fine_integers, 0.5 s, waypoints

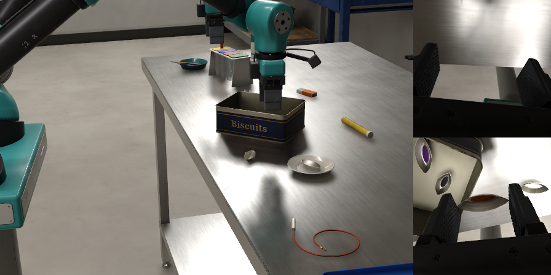R 717 -86 107, 0 0 -100, -3 -100 0, 59. L 638 343 172, 0 0 -100, 0 -100 0, 94. Camera 426 -1591 589, 9 93 -35, 99 -10 -2
71748,-8577,10664,-31373,426,-23,5905,63792,34276,17191,31395,-24,19,9400

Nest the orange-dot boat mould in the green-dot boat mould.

77299,-21069,6907,-31027,-5313,-37,5505,63804,34291,17181,31398,-24,10,9400
